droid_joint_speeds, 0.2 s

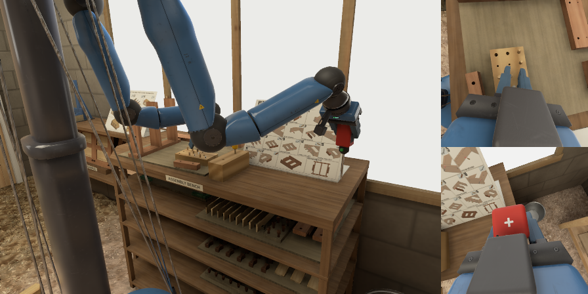R joints 32 9 106 25 -78 -33, 575 -414 230, 70 6 -71, 8 -100 0, 46. L joints -19 8 84 -39 -101 101, 471 230 83, 4 64 -77, 100 -5 0, 19. Torso joints 772. Base. Camera -261 -782 455, 63 72 -30, 74 -67 -3

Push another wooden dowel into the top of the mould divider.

[0.00, 0.00, 0.00, 0.00, 0.00, 0.00, 0.61, -0.01, -0.02, -0.16, 0.03, 0.15, 0.09, 0.80, 0.000, 0.000, 0.000, 0.00]
